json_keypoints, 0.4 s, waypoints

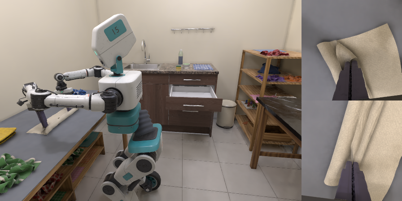R 531 -142 804, -13 1 -99, 98 14 -12, 2. L 538 125 803, -12 -1 -99, 97 -21 -12, 2. Base. Camera -286 1062 1351, 13 -93 -35, -99 -13 -2
{"right": {"points": [545.8, -143.7, 923.3, 519.8, -143.6, 805.7, 541.5, -140.5, 803.0]}, "left": {"points": [553.1, 126.4, 922.5, 548.9, 123.0, 802.1, 527.4, 127.7, 804.8]}, "base": [0.0, 0.0, 0.000]}

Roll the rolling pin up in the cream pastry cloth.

{"right": {"points": [539.8, -145.4, 919.6, 508.1, -146.1, 803.4, 527.6, -143.4, 799.8]}, "left": {"points": [547.6, 128.4, 919.7, 535.2, 126.6, 799.9, 516.0, 130.8, 803.5]}, "base": [0.0, 0.0, 0.001]}
